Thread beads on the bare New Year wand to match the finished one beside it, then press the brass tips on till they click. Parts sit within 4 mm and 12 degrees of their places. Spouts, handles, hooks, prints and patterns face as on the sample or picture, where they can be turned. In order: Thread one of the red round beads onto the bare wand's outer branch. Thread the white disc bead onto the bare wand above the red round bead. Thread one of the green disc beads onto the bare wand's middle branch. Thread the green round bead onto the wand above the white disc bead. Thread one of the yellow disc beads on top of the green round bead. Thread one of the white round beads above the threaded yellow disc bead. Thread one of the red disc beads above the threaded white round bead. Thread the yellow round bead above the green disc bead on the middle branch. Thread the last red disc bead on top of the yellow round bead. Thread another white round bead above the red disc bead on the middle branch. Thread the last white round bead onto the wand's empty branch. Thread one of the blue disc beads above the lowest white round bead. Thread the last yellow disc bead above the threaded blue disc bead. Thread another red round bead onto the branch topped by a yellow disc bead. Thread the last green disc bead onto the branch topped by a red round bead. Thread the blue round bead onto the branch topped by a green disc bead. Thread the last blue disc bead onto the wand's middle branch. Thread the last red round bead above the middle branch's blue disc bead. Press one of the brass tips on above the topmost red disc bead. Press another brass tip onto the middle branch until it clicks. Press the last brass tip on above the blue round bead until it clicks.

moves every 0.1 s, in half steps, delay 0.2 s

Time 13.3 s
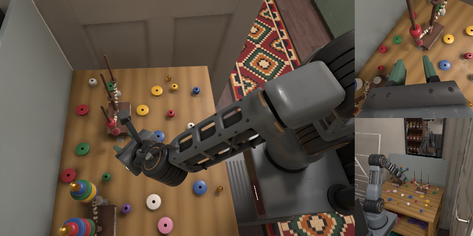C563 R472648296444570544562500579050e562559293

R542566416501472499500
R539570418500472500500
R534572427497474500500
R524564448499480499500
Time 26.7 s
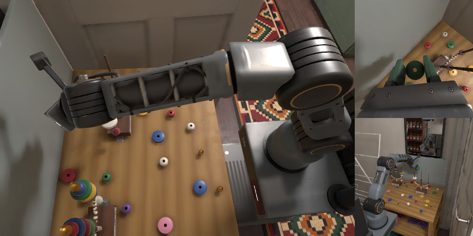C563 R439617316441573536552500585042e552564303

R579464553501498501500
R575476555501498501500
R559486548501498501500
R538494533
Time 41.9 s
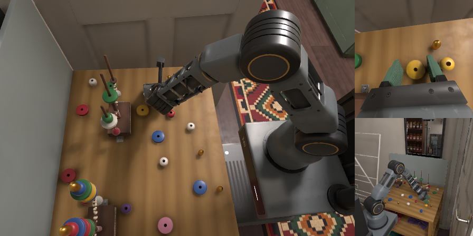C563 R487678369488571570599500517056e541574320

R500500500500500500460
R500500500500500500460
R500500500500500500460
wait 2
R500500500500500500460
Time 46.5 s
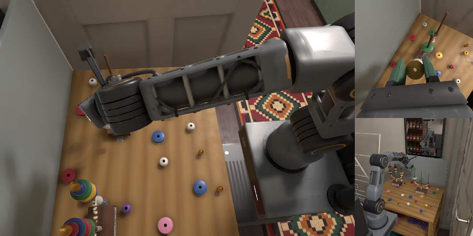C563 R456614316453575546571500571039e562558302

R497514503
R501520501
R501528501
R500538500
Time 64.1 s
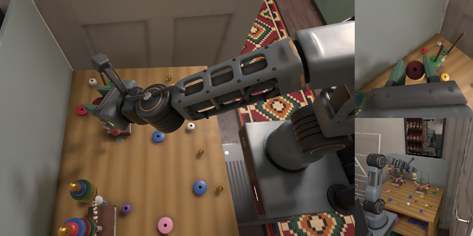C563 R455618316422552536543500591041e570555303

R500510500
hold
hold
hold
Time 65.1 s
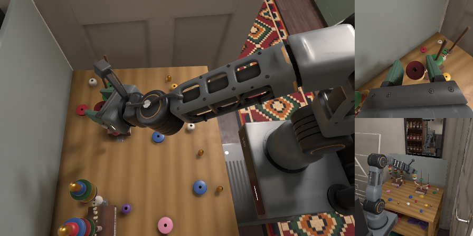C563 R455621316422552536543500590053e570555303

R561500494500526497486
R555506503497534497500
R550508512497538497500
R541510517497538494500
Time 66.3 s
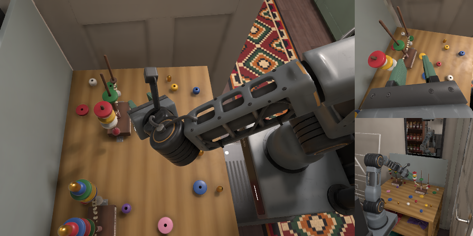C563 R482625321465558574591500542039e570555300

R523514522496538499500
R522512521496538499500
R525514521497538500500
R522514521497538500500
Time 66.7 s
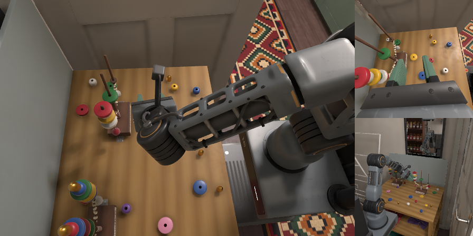C563 R487628326488560579599500515039e565557300

R522514521496540499500
R522514521496540499500
R520514519496538502500
R520514519496538502500
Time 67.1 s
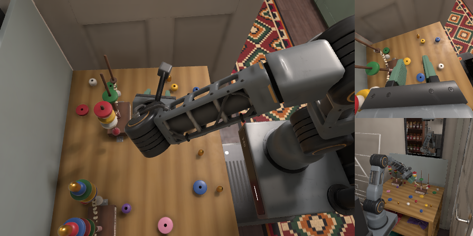C563 R492631330511563577599500486039e560559301

R519514521497538500500
R519516521497538500500
R519516518497538503500
R519514518497538503500
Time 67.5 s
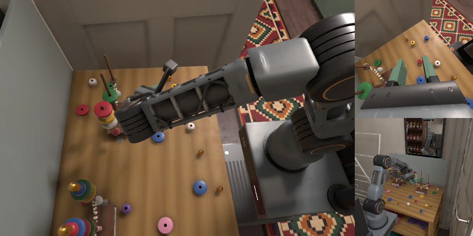C563 R496634334531564570592500460039e555562304

R516514518496538502500
R516516518496540502500
R516516518499540501500
R515514519499538501500
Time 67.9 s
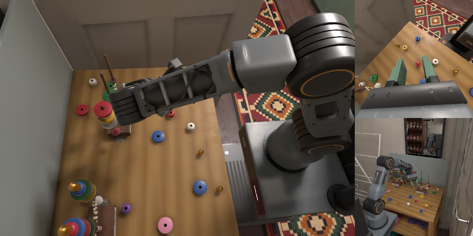C563 R500637338548567557577500436039e550565307

R513514518499538501500
R513516518497538503500
R512518517497538503500
R512516517500538503500
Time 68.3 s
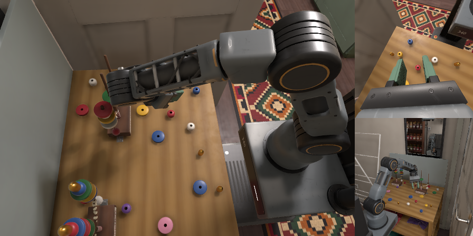C563 R503641342561568541556500417039e547568312

R512516517500540503500
R509516517499540501500
R509516517499538501500
R506518517500538503500
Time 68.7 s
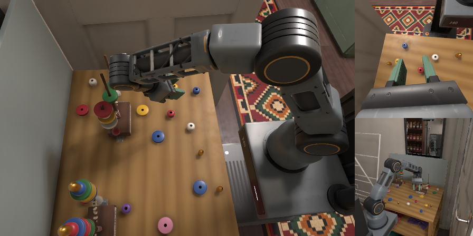C563 R505644345568570521530500404039e544571318

R507516515500538503500
R506518517500538500500
R505518518500540500500
R503518517500538500500
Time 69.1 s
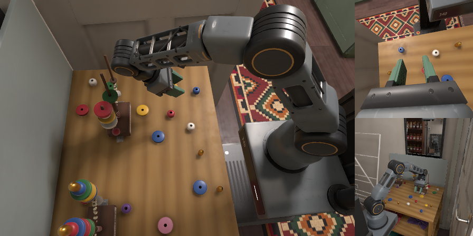C563 R507648349571571502502500400039e543574324

R502516516501538501500
R502518516501540501500
R500518517499540501500
R499520518499538501500
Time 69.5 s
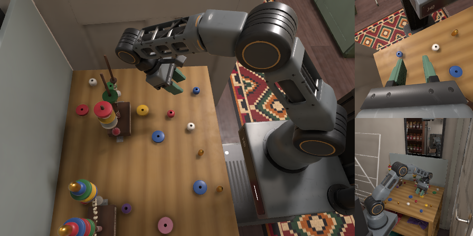C563 R507651352568571482474500403039e542577330

R498518517500536500500
R499512510500522500500
R500504503500508500500
R499500499
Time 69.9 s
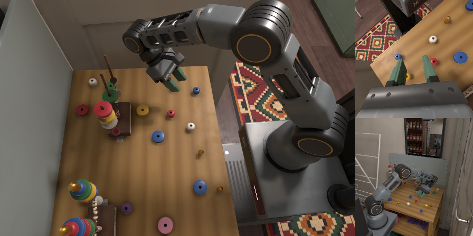C563 R507655356561571464449500414039e542580336

hold
R499502501500502500500
R499508507500516500500
R498516514500530500500
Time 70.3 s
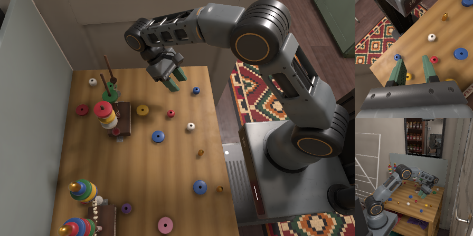C563 R507656356560571463448500415039e542580336

R498520517500538500500
R496520516500540500500
R495520517500540500500
R495522520500538500500
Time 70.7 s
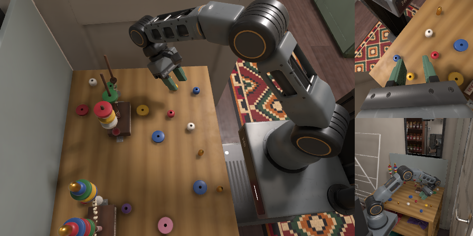C563 R507659358551571451431500428039e543583341

R493524519500538500500
R493524519500540500500
R495528517500540500500
R495530517500536500500
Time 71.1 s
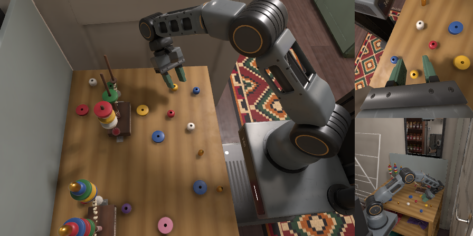C563 R505664362535571439413500450039e545586347

R496532516500528500500
R497530511500520500500
R499518504
hold
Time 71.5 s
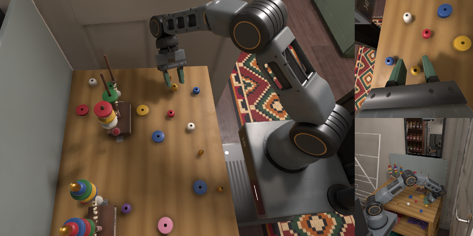C563 R505670366520571432404500472039e546588351

R500500500
hold
hold
R500522500
R501540501
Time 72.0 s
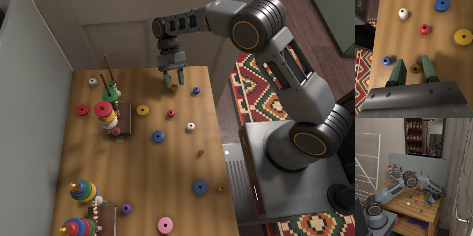C563 R505671366519571432403500474039e546589351

R503538500
R501518501
R500506500
hold
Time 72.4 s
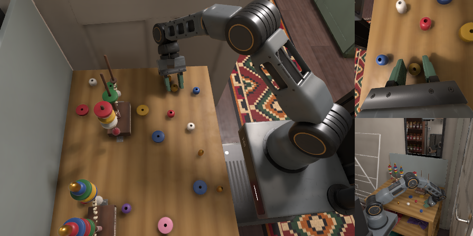C563 R505678366519571432403500474039e545592353

hold
R500500500500500500461
hold
hold
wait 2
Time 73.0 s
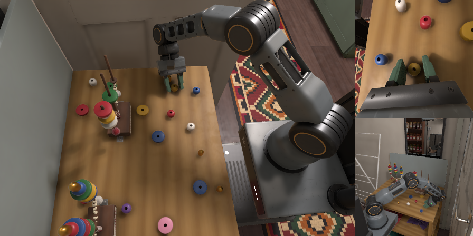C563 R505678366519571432403500474032e545592353

hold
hold
hold
R497480497500504500500
R493458493500508500500
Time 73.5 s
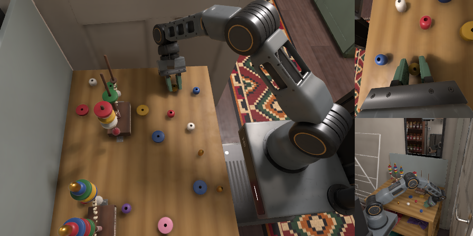C563 R505678366519571432403500474026e545592353

R480436484500518500500
R465424473500528500500
R455422469499534501500
R454426467499538501500
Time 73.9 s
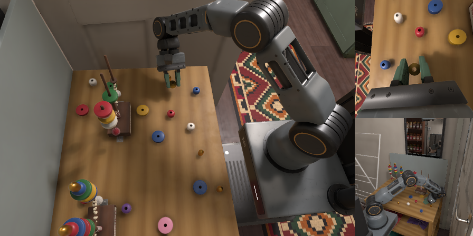C563 R501666363510571430401500486026e548585349

R454432467500538500500
R457434467500538500500
R455434469500538500500
R455434469499538501500
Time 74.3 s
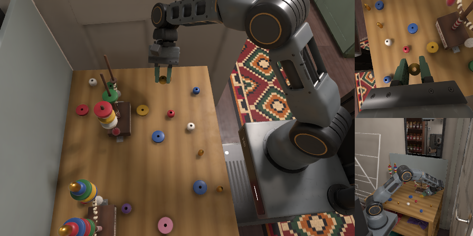C563 R491652356491571430401500513026e552575343

R455438469499536501500
R454438470500538500500
R454438470500538500500
R457438470500538500500
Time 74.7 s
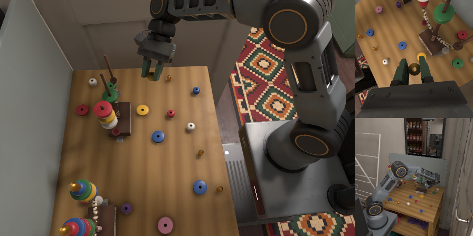C563 R481638350472571435408500540026e557567335

R457438470500538500500
R455438471500536500500
R455438471500536500500
R455438471500538500500
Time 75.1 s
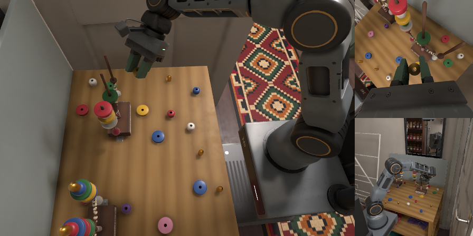C563 R472625344456571445422500563026e561562328

R458440471499538501500
R458442474500536503500
R467452480501528501500
R478468485500520500500
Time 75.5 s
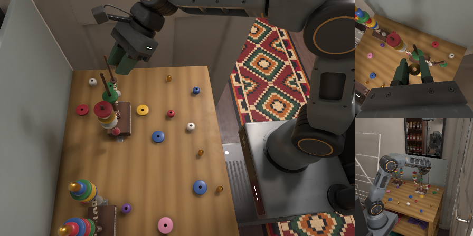C563 R463612338442571459442500582026e565558321

R488484492
R496494499500504500500
hold
R500500500
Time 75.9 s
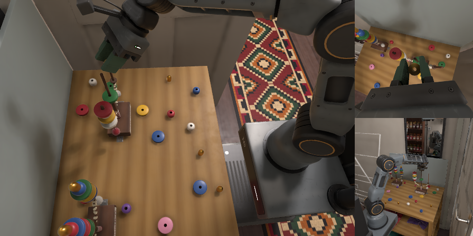C563 R460608336439571465450500587026e566557319

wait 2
R484500490
R467502482
R467506482
R481510491
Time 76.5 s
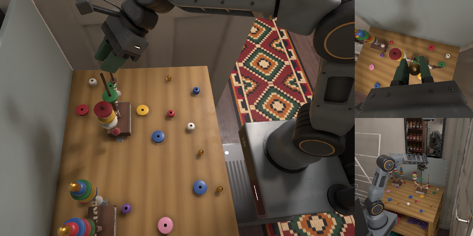C563 R458608335439571465450500587026e564558319

R493514496
R496520499
R500530500
R501538501
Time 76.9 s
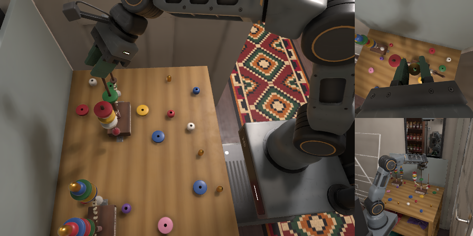C563 R454610333439571465450500587026e562559319

R500558500
R500574500
R500584500
R500580500
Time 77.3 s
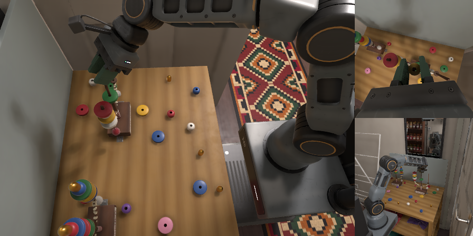C563 R454620333439571465450500587026e559561320

R500558500
R500530500500500500511
hold
hold
